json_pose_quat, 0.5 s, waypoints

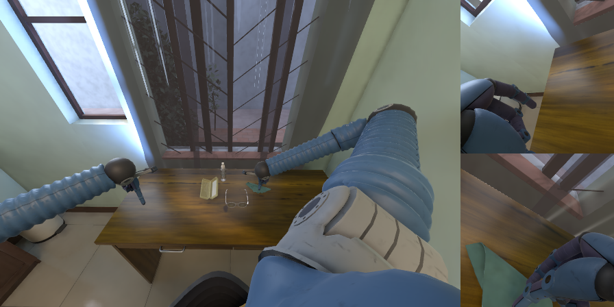R 396 -660 39, -1 3 -100, 34 -94 -3, 6, tips 16 26 144, 15 60 142, 7 33 81, -9 31 71. L 680 -86 211, 0 0 -100, -100 0 0, 85, tips 15 27 139, 15 -111 142, 6 -34 80, -8 -31 71. Camera 59 -67 767, 58 -57 -59, -70 -72 0
{"right": {"position": [0.396, -0.660, 0.039], "rotation": [0.017, -0.985, -0.174, 0.001], "gripper": 0.006, "thumb": [0.016, 0.026, 0.144], "index": [0.015, 0.060, 0.142], "middle": [0.007, 0.033, 0.081], "ring": [-0.009, 0.031, 0.071]}, "left": {"position": [0.680, -0.086, 0.211], "rotation": [0.000, 0.707, -0.707, -0.001], "gripper": 0.085, "thumb": [0.015, 0.027, 0.139], "index": [0.015, -0.111, 0.142], "middle": [0.006, -0.034, 0.080], "ring": [-0.008, -0.031, 0.071]}}

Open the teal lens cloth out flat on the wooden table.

{"right": {"position": [0.415, -0.633, 0.032], "rotation": [0.015, -0.997, -0.073, 0.002], "gripper": 0.005, "thumb": [0.015, 0.023, 0.144], "middle": [0.006, 0.034, 0.081]}, "left": {"position": [0.680, -0.086, 0.210], "middle": [0.007, -0.034, 0.080], "ring": [-0.008, -0.031, 0.070]}}
